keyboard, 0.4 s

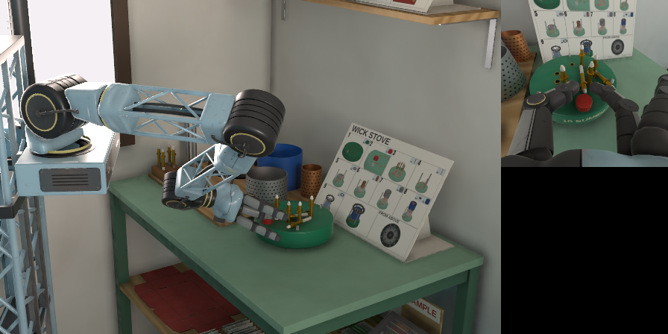R 59 824 1899, 91 32 27, 28 1 -96, 18, tips 0 -22 176, 30 124 157, 0 20 178, -30 125 157. Base. Camera 1717, 0 34 94, 100 -1 0

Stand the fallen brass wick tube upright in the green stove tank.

> d11 f14 w4
